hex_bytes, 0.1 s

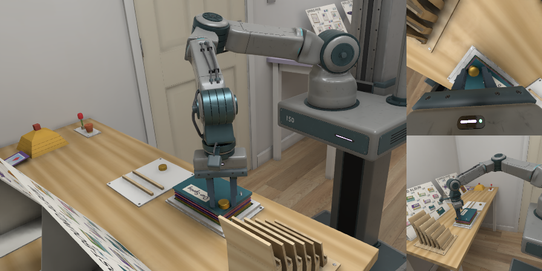R 4 451 636, -1 100 0, -100 -1 5, 36. Base. Camera 515, -4 41 91, 100 9 0

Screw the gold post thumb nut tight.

7FD7F98017FF8017F2FFF800800800
